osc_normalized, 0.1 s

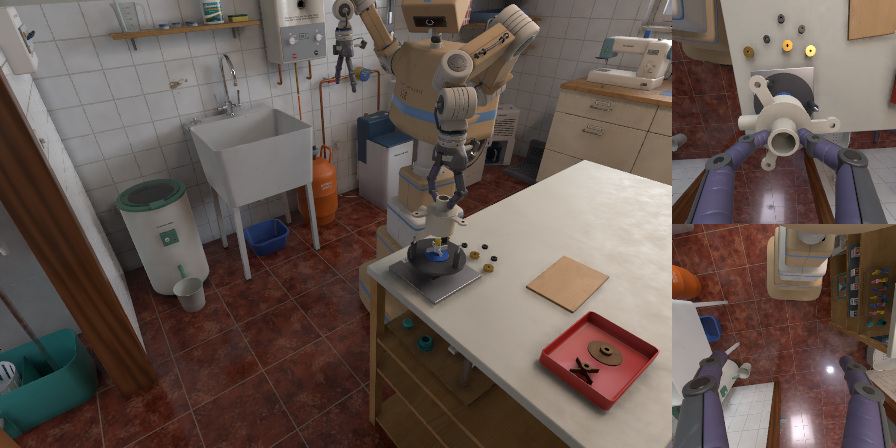R 337 -83 387, 0 0 -100, 0 100 0, 126, tips 0 -74 146, 0 74 147. L 365 567 238, 0 0 -100, -16 99 0, 27, tips 0 22 146, 0 -22 146. Base. Camera 898 1208 702, -30 -78 -55, -92 39 -5

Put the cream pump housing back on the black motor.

[0.000, 0.000, 0.000, 0.000, 0.000, 0.000, -1.00, 0.000, 0.000, 0.000, 0.000, 0.000, 0.000, 0.001, -0.005, -0.062, 0.000, 0.000, 0.000, 0.80, 0.000, 0.000, 0.000, 0.000, 0.000, 0.000, 0.000, 0.000, 0.000]
